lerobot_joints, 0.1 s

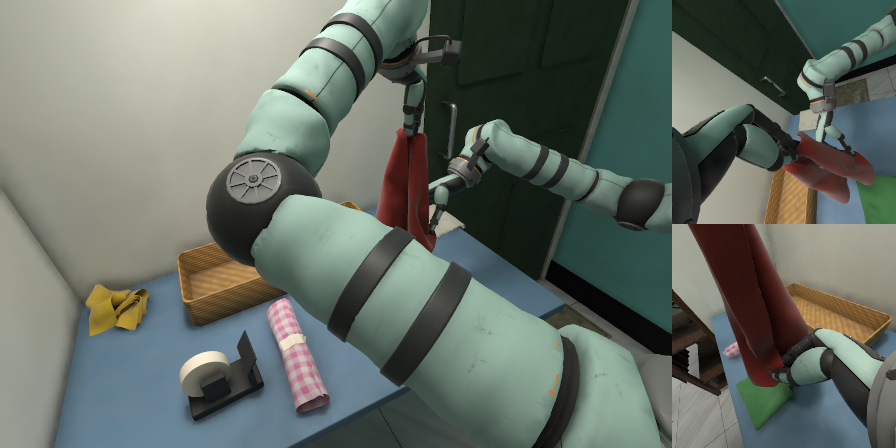R joints 71 24 -33 78 114 -88 64, 523 69 978, -60 53 -60, 76 60 -24, 0, tips 12 36 105, 17 43 106, 3 38 105. L joints 109 61 -58 89 129 -92 38, 544 101 1172, 0 0 -100, -67 74 1, 0, tips 13 -28 104, 18 -39 104, 4 -41 104. Torso joints 197. Base. Camera 86 427 1370, 77 -31 -56, -42 -91 -8
{"right_j1.pos": 71.2, "right_j2.pos": 24.1, "right_j3.pos": -33.4, "right_j4.pos": 78.5, "right_j5.pos": 113.6, "right_j6.pos": -88.0, "right_j7.pos": 63.5, "right_grip.pos": 0, "right_thumb_x.pos": 12.1, "right_thumb_y.pos": 35.7, "right_thumb_z.pos": 104.7, "right_index_x.pos": 16.8, "right_index_y.pos": 42.6, "right_index_z.pos": 105.6, "right_middle_x.pos": 3.2, "right_middle_y.pos": 37.8, "right_middle_z.pos": 104.7, "left_j1.pos": 108.7, "left_j2.pos": 60.7, "left_j3.pos": -58.1, "left_j4.pos": 89.5, "left_j5.pos": 129.1, "left_j6.pos": -92.4, "left_j7.pos": 37.7, "left_grip.pos": 0, "left_thumb_x.pos": 12.6, "left_thumb_y.pos": -28.2, "left_thumb_z.pos": 104.2, "left_index_x.pos": 17.5, "left_index_y.pos": -38.8, "left_index_z.pos": 104.3, "left_middle_x.pos": 4.1, "left_middle_y.pos": -41.0, "left_middle_z.pos": 104.4, "t1.pos": 197.3, "forward.pos": 0.0, "left.pos": 0.0, "turn_left.pos": 0.0}

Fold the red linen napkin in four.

{"right_j1.pos": 71.2, "right_j2.pos": 24.1, "right_j3.pos": -33.5, "right_j4.pos": 78.5, "right_j5.pos": 113.6, "right_j6.pos": -88.0, "right_j7.pos": 63.5, "right_grip.pos": 0, "right_thumb_x.pos": 14.8, "right_thumb_y.pos": 58.0, "right_thumb_z.pos": 94.1, "right_index_x.pos": 16.3, "right_index_y.pos": 26.1, "right_index_z.pos": 97.8, "right_middle_x.pos": 4.2, "right_middle_y.pos": 31.5, "right_middle_z.pos": 101.0, "left_j1.pos": 108.7, "left_j2.pos": 60.7, "left_j3.pos": -58.1, "left_j4.pos": 89.5, "left_j5.pos": 129.1, "left_j6.pos": -92.4, "left_j7.pos": 37.7, "left_grip.pos": 0, "left_thumb_x.pos": 15.3, "left_thumb_y.pos": -49.6, "left_thumb_z.pos": 95.7, "left_index_x.pos": 15.9, "left_index_y.pos": -26.7, "left_index_z.pos": 98.0, "left_middle_x.pos": 3.8, "left_middle_y.pos": -36.4, "left_middle_z.pos": 101.7, "t1.pos": 197.3, "forward.pos": -0.1, "left.pos": -0.2, "turn_left.pos": 0.0}
